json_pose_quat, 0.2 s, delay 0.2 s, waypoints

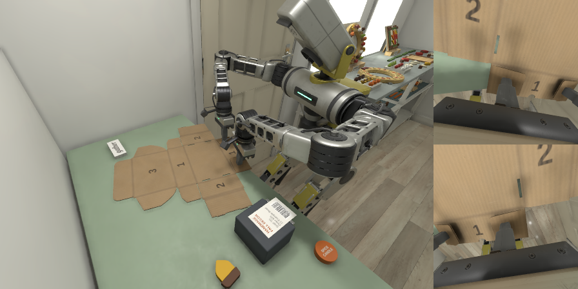R 366 -148 26, 0 14 -99, -3 -99 -14, 0. L 372 12 26, 0 -13 -99, -3 -99 13, 0. Base. Camera 688 545 580, -30 -73 -61, -93 37 1
{"right": {"position": [0.366, -0.148, 0.026], "rotation": [0.068, -0.998, 0.016, -0.001], "gripper": 0.000}, "left": {"position": [0.372, 0.012, 0.026], "rotation": [0.067, 0.998, -0.015, -0.001], "gripper": 0.000}, "base": [0.000, 0.000, 0.000]}

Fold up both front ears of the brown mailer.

{"right": {"position": [0.366, -0.202, 0.076], "rotation": [0.100, -0.995, 0.016, -0.001]}, "left": {"position": [0.372, 0.066, 0.076], "rotation": [0.099, 0.995, -0.015, 0.000]}, "base": [0.000, 0.000, 0.001]}
